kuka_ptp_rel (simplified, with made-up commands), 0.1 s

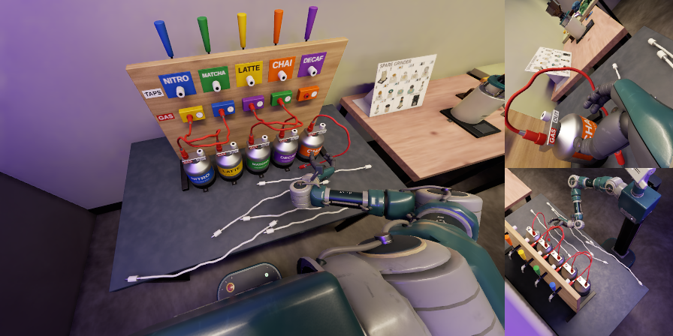R joints 18 64 -65 114 -24 -102 -148, 452 -406 176, 94 -32 -15, -34 -92 -19, 46, tips 15 16 125, 24 77 125, 6 77 126, -10 40 66, -21 39 60. Torso joints 730. Base. Head -16 56. Camera 120 -25 719, 54 -15 -83, -28 -96 0

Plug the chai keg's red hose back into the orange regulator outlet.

PTP_REL {A1 -0.80, A2 0.99, A3 -0.09, A4 0.65, A5 -0.06, A6 0.02, A7 0.89}
GRIP(59.5)
SET_thumb({thumb_x 0.0, thumb_y -2.0, thumb_z 0.0})
SET_index({index_x 0.0, index_y 2.0, index_z 0.0})
SET_middle({middle_x 0.0, middle_y 2.0, middle_z 0.0})
